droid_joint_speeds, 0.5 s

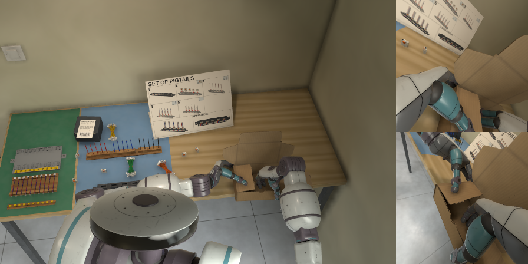R joints 49 38 -25 92 58 -85 -32, 695 -293 834, -14 -20 -97, 56 79 -24, 77, tips 22 7 153, 29 106 154, 6 103 154. L joints 58 25 -68 102 1 -52 144, 723 -144 870, 35 -84 -41, -81 -49 32, 119, tips 22 16 150, 30 -129 153, 6 -130 154. Torso joints 505. Base. Camera -302 -231 2403, 61 17 -78, 28 -96 1

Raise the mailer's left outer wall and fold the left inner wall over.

[-0.07, 0.04, 0.12, 0.20, 0.00, 0.01, 0.27, 0.41, 0.000, 0.013, 0.000, -0.001, -0.010, 0.001, 0.000, -0.004, 0.000, 0.00, 0.00, 0.00, 0.02, -0.01, -0.01, 0.00, 0.00, 0.000, 0.000, 0.000, 0.000, 0.000, 0.000, 0.000, 0.000, 0.000, 0.000, 0.000, 0.000, 0.000]
